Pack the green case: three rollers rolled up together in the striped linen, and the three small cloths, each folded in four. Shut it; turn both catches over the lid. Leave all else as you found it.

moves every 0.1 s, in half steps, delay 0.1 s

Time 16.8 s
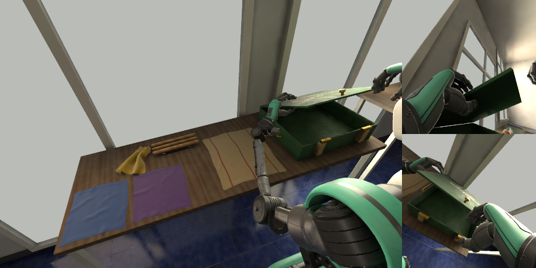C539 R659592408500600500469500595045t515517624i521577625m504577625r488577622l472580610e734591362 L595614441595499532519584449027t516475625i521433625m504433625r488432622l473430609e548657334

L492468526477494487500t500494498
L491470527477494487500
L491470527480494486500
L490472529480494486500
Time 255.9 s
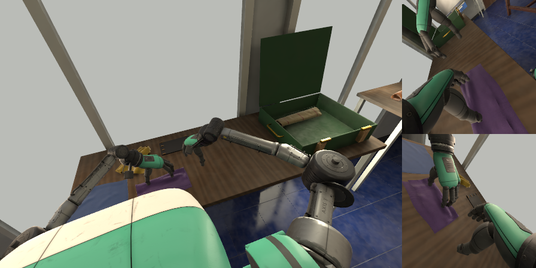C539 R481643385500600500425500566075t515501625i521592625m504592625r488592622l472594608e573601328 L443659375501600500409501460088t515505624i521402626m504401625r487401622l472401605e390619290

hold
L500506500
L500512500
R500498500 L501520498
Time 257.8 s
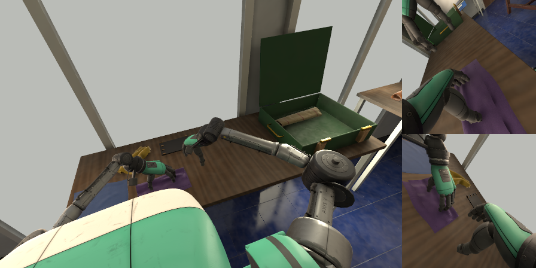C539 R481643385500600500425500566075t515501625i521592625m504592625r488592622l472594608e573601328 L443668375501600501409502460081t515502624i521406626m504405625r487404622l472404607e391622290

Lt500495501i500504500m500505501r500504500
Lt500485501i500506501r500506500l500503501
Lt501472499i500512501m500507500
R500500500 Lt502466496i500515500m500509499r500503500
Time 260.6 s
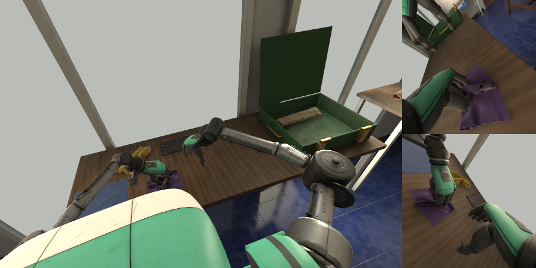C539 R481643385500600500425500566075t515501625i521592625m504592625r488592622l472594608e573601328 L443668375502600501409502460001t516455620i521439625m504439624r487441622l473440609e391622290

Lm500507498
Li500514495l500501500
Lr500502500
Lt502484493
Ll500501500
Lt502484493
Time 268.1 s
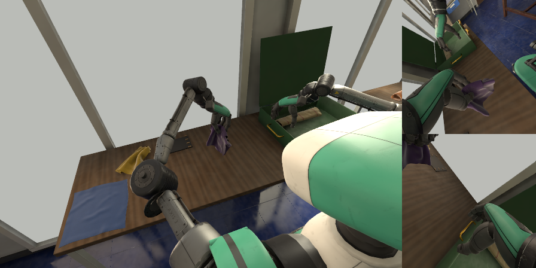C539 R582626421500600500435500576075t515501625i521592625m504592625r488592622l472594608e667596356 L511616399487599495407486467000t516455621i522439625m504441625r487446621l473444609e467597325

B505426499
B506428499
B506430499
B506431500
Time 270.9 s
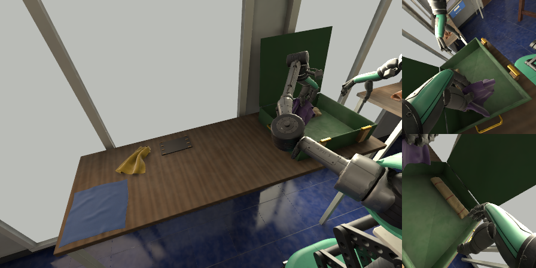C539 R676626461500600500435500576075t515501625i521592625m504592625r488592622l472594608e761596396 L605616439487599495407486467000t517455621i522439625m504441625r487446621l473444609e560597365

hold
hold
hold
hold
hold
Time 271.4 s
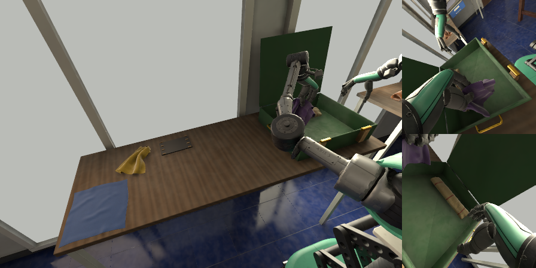C539 R676626461500600500435500576075t515501625i521592625m504592625r488592622l472594608e760596396 L605616439487599495407486467000t517455621i522439625m504441625r487446621l473444609e560597365

hold
L501508498498500503500
L499520497497500510500
L500534496496500516500
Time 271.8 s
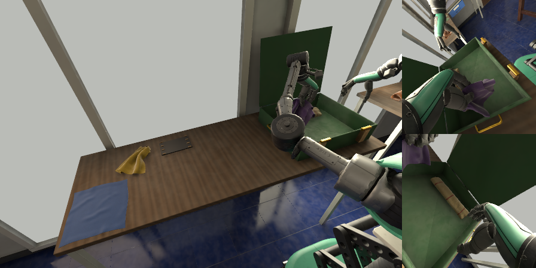C539 R676626461500600500435500576075t515501625i521592625m504592625r488592622l472594608e760596396 L605618439484599494407483467000t517455621i522439625m504441625r487446621l473444609e560597366

L500542496493500521500
L501548494492500523500m500508497
L500548496492500523500
L501550494493500521500
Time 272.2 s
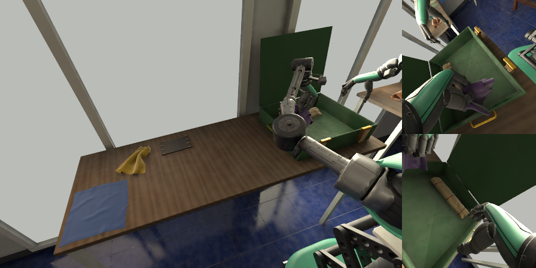C539 R676626461500600500435500576075t515501625i521592625m504592625r488592622l472594608e760596396 L605626438472595489410470468000t516455621i522439625m504441625r487446621l473444609e562598367

L500550496492498523500t502481491
L500550496493498524500l500501500
L500548496494500522500
L501544494494500519500r501501500
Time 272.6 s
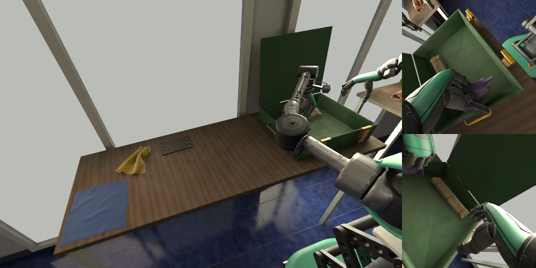C539 R676626461500600500435500576075t515501625i521592625m504592625r488592622l472594608e760596396 L604637437455588484417453470000t516455622i522439625m504441625r487446621l473445609e565600369

L501538494493500517500i499517494e516500512
L500530496495500513500
L499520497497500510500m501508496r500501500
L501512498
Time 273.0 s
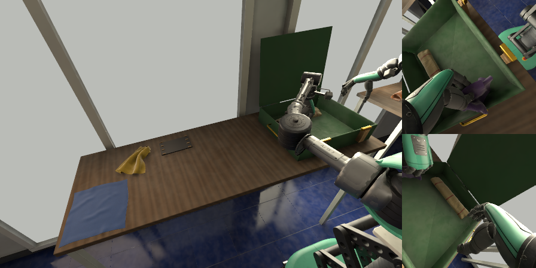C539 R676626461500600500435500576075t515501625i521592625m504592625r488592622l472594608e760596396 L604643436448583480422444471000t517456622i522440626m504441625r488446621l473445609e567600371

hold
hold
hold
hold
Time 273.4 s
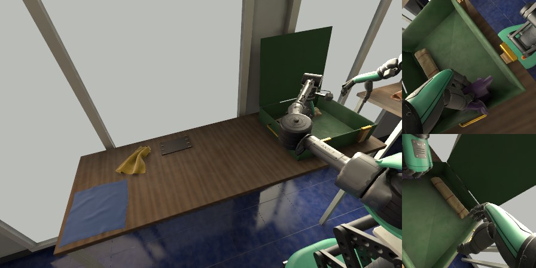C539 R676626461500600500435500576075t515501625i521592625m504592625r488592622l472594608e760596396 L604644436447582480423443472000t517456622i522440626m504441625r488446622l473445609e568601371

L500498500
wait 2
L504504500
L506510501
L511516502
L512520502
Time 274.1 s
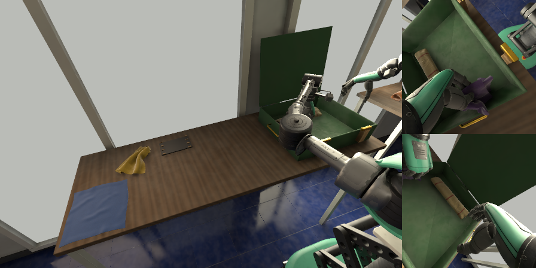C539 R676626461500600500435500576075t515501625i521592625m504592625r488592622l472594608e760596395 L605645436447582480423443472000t517456622i522440626m504441625r488446622l473445609e569601371

L514524503
L516524504
L518522505501500498500
L519520506502500497500
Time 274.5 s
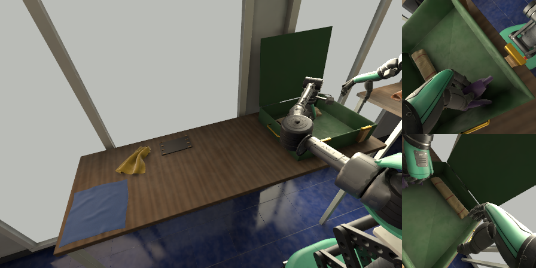C539 R676626461500600500435500576075t515501625i521592625m504592625r488592622l472594608e760596396 L608650437447582480423443472000t517456622i522440626m504441625r488446622l473445609e571604372

L519518506503500495500
L522518506503500495500
L522518506503500495500
L519518506503500495500
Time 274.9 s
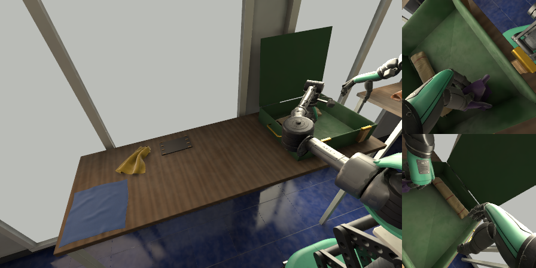C539 R676626461500600500435500576075t515501625i521592625m504592625r488592622l472594608e760596396 L612654439449584481421446471000t517456622i522440626m504441625r488446622l473445609e573606373

L518514505503500495500
L516514504503500495500
L512510502
L508508502500500496500
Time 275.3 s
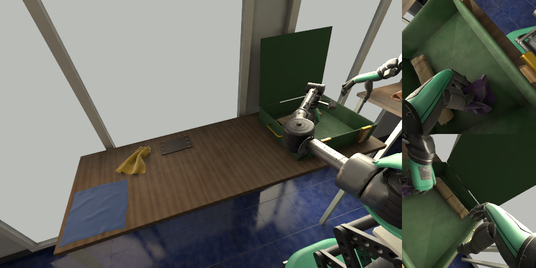C539 R676626461500600500435500576075t515501625i521592625m504592625r488592622l472594608e760596396 L616657440452586483419449470000t517456622i522440626m504441625r488446622l473445609e574608374

hold
hold
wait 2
L504502500
L506506501502500497500
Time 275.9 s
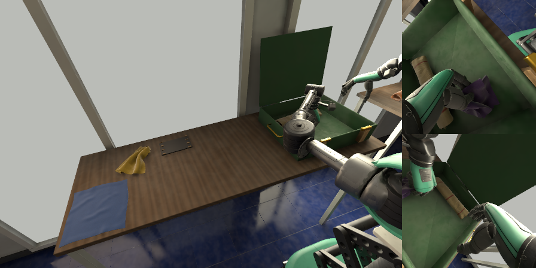C539 R676626461500600500435500576075t515501625i521592625m504592625r488592622l472594608e760596396 L616658440454587483418451470000t517456622i522440626m504441625r488446622l473445609e574608374

L510510503504500493500
L511512504503500490500
L514516503503500490500
L514516503503500490500
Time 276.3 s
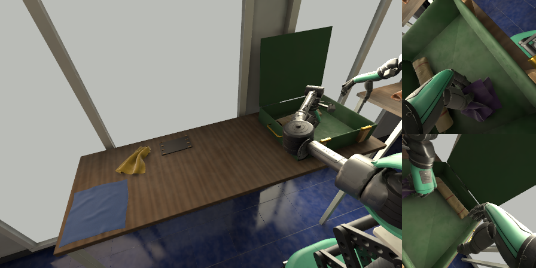C539 R676626461500600500435500576075t515501625i521592625m504592625r488592622l472594608e760596395 L618660441457589484417454469000t517456622i522440626m504441625r488446622l473445609e574610373

L512514502503500490500
L512512502503500490500
L508508502504500493500
L505506503
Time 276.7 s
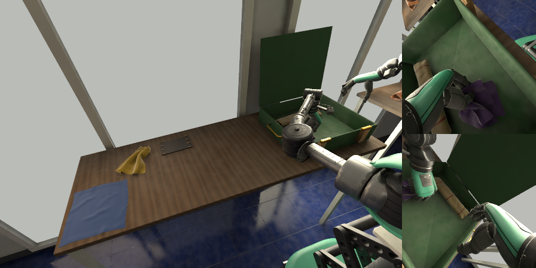C539 R676626461500600500435500576075t515501625i521592625m504592625r488592622l472594608e760596395 L621663442464592486413461468000t517456622i522440626m504441625r488446622l473445609e573613373

L502502501501500498500e497496501
L503502499
hold
hold
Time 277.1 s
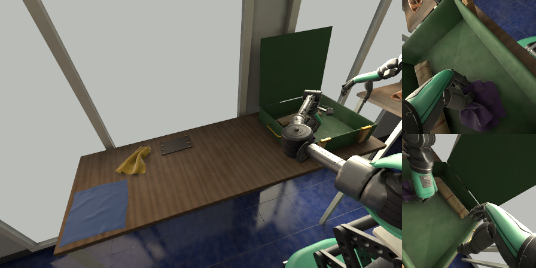C539 R676626461500600500435500576075t515501625i521592625m504592625r488592622l472594608e760596396 L622664442465593487413463468000t517456622i522440626m504441625r488446622l473445609e573613373

hold
Lt501484493i498514495m500506497r500499500l499498500
L500498500t499500499i498503498m500498499r499491501l499492501
Lt498518502i499491499m500488500r500486500l498484501
Lt498525503i500486500m500486500r500483500l500483500
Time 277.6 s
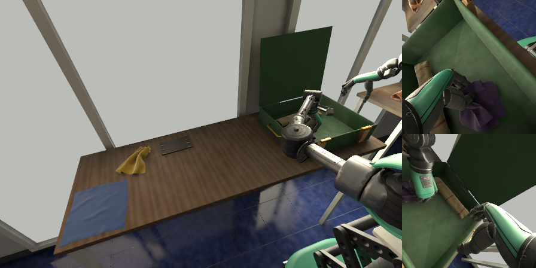C539 R676626461500600500435500576075t515501625i521592625m504592625r488592622l472594608e760596396 L622664442465593487413463468006t516460622i521439625m504437625r487438622l472436610e573613373

Lt499524502i500486500m500488500
Lt500512501i500493500m500494500r500492500l501493499
Lt500503500
hold
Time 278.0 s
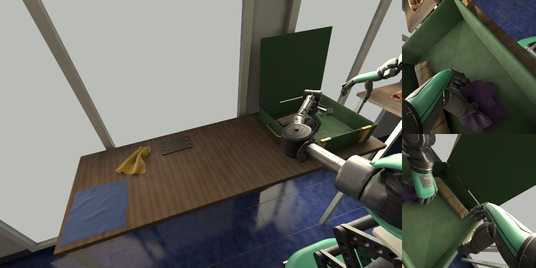C539 R676626461500600500435500576075t515501625i521592625m504592625r488592622l472594608e760596396 L622664442465593487413463468041t515482624i521425625m504426625r487426622l472424609e573613373

L500498500
L500496500
L500494500
L500494500
hold
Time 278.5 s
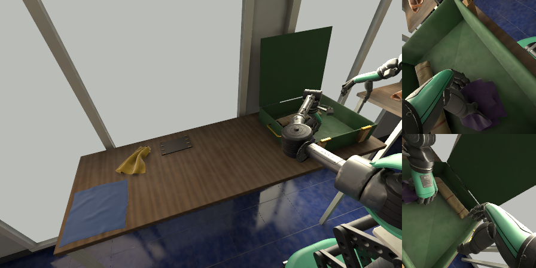C539 R676626461500600500435500576075t515501625i521592625m504592625r488592622l472594608e760596396 L622663442465593487413463468040t515481624i521425625m504425625r487425622l472423609e573612373

L501496498
hold
L498498499
hold
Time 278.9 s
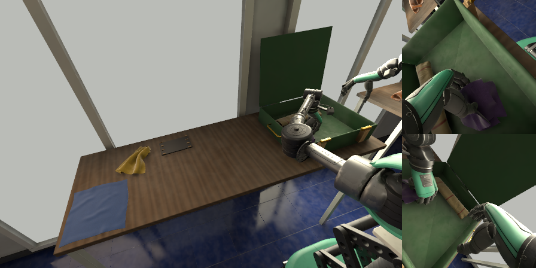C539 R676626461500600500435500576075t515501625i521592625m504592625r488592622l472594608e760596396 L622663442465593487413463468040t515481624i521425625m504425625r487425622l472423609e573612373

hold
hold
L506496501t500506500i500494500m500494500r500494500l500494500
L514492503t500510500i500490500m500490500r500490500l501492500
L519484506
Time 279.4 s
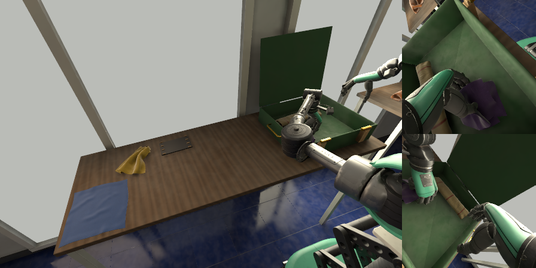C539 R676626461500600500435500576075t515501625i521592625m504592625r488592622l472594608e760596396 L623662442465593487413463468047t515484624i521422625m504422625r487421622l472419609e574612373

L523478508501500498500l500496500
L519472506503500495500
L511466504502500492500
L505464503502500492500
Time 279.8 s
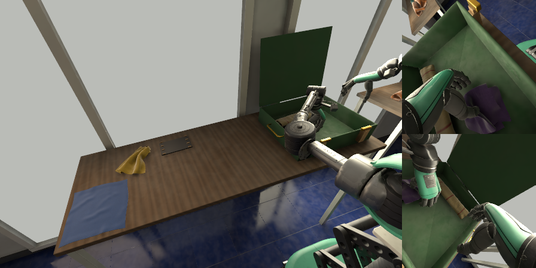C539 R676626461500600500435500576075t515501625i521592625m504592625r488592622l472594608e760596396 L627658444467594488412465467060t515491624i521416625m504416625r487415622l473413609e576610374

L502462504502500492500
L503464502503500490500
L503462502503500490500
L503464502503500490500
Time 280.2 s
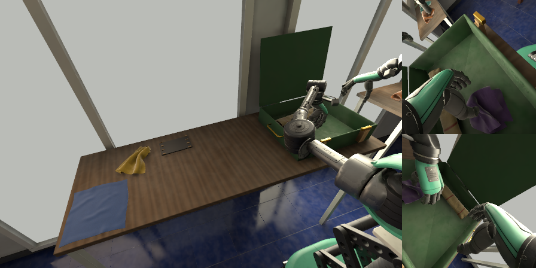C539 R676626461500600500435500576075t515501625i521592625m504592625r488592622l472594608e760596396 L628651444472595490410470467060t515491624i521416625m504416625r487415622l473413609e575609374

L502464504504500493500
L502468504504500493500
L503470502502500492500e496484500
L503478502501500494500e497488498
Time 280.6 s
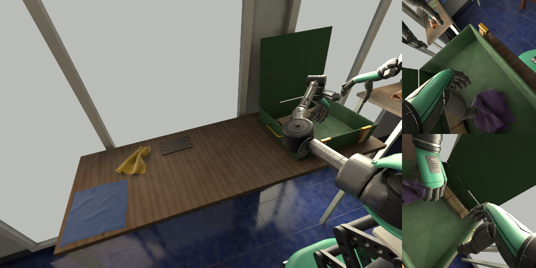C539 R676626461500600500435500576075t515501625i521592625m504592625r488592622l472594608e760596396 L628644445478597492409477466060t515491624i521416625m504416625r487415622l473413609e573607374

L502484501502500497500
hold
L500496500
hold
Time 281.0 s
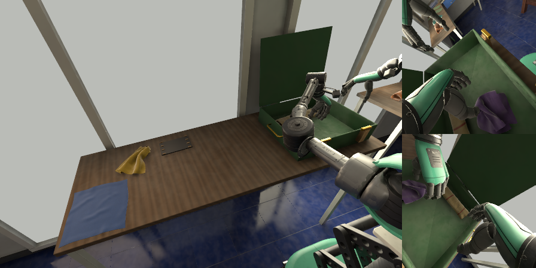C539 R676626461500600500435500576075t515501625i521592625m504592625r488592622l472594608e760596396 L629641445480598493408479466060t515491624i521416625m504416625r487415622l473413609e573606373

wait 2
L494502487499500497500t500494500i500506500m500505500r500505500l500504500
L488506472501500494500
L479510456503500490500t500494500i500506500m500505500r500505500l500504500
L475512444504500489500t501500500i500500501m500499500r500504500l500504500
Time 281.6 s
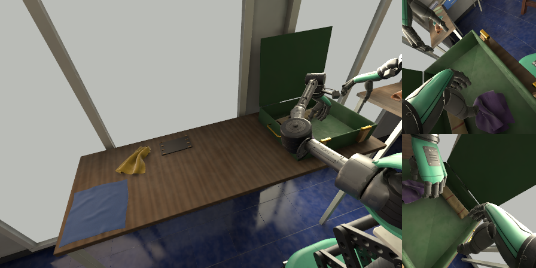C539 R676626461500600500435500576075t515501625i521592625m504592625r488592622l472594608e760596396 L628642443482598493408481466052t515487624i521420625m504419625r487419622l473417609e570607372

L473512438504500489500t500493499i500504500m500502500
L474514437504500489500t500499500i500502500l500501500
L475518439502500488500t500495500i500504500l500501500
L476526445502500488500t501487498i500508499m500504499
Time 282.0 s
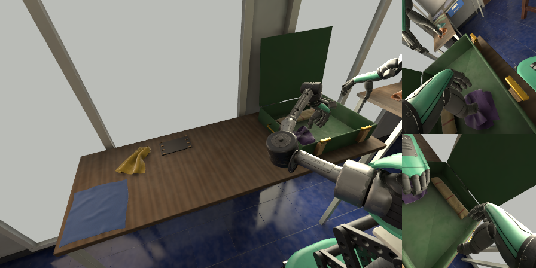C539 R676626461500600500435500576075t515501625i521592625m504592625r488592622l472594608e760596395 L623645430491600498407490466044t515482624i521424625m504422625r487422622l473420609e554615359

L482542460502500489500t500501500i500499500m500501500
L486556476502500492500i500497500e476526461
L491558488501500494500e485522473
L495552493501500494500
